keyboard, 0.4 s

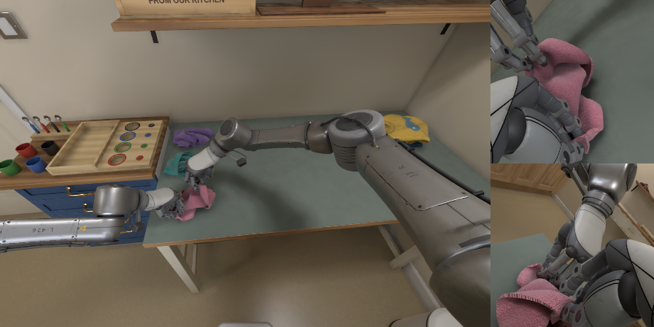R -160 572 449, -18 98 5, -89 -15 -43, 0, tips 19 50 132, 31 62 136, 6 62 135, -12 55 131. L -249 645 373, 2 100 3, -68 4 -73, 0, tips 19 -48 131, 27 -64 135, 7 -64 135, -11 -59 132. Base. Head 0 46. Camera 1442, 0 72 69, 100 0 0

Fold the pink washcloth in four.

R> d5 r7 w1 i1 e1 L> d2 r11 i1 e2 middle -1 2 0 ring 0 2 0
